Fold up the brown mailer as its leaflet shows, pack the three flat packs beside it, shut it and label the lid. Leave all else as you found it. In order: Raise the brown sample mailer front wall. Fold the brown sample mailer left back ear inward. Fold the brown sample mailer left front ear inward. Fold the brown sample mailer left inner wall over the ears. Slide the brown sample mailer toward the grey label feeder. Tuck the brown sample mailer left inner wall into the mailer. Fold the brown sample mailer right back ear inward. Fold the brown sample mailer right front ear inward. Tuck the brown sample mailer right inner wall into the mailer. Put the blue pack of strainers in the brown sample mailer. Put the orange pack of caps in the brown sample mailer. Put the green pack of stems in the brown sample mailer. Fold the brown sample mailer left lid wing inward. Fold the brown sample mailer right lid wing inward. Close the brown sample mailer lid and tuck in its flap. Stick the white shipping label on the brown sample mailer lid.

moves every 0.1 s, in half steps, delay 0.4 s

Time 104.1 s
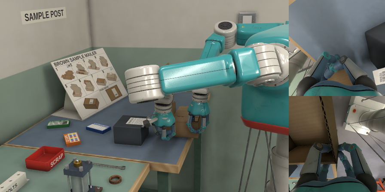C517 R546627545494600503535505407007t500486621i510500620m500507617r490500619e583541599 L512629530499600508400499499000t500475579i486500593m500501608r403500607e497553459

Rt499519488i493494496m498487490r518492488 Lr499500499
Rt499515491i498495499m498491494r513492492 L499496497
Rt499515491i498495499m497491494r513491492
Rt499517489i498495499m497491494r513491492
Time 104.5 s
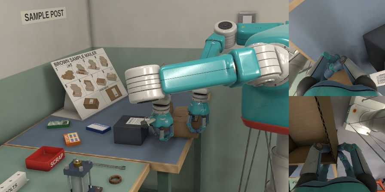C517 R546627545494600503535505407007t500486621i510500620m500507617r490500619e583541599 L510629529499600508400499501000t500475579i486500593m500501608r403500607e497552458

Rt499519487i497495498m497491493r513491491
Rt499519487i497495498m497491493r513491491
Rt499519488i497495499m497491494r514491492 L504498491500498500500
Rt499517489i497495499m497491493r514491491 L509496470500494500500
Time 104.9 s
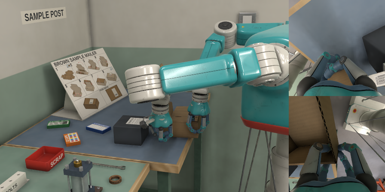C517 R546627545494600503535505407008t500486621i511500620m500507617r490500619e583541599 L510629528499600508400499501000t500475579i486500593m500501608r403500607e497552457

R499496497500502500500t499517490i497495499m497491494r514491492 L519492455503492499500
R495498497500508500500t499518489i497495499m497491494r514491492 L533484459506496499500
R491500499500514500500t499518488i497495498m497491493r514491491 L532476478507504497500
R487500501500518500500t499519487i497495498m496491493r514491491 L505470506508518496500
R484498501500520500500t499519488i496495498m496491494r514491491 L484470528508530496500
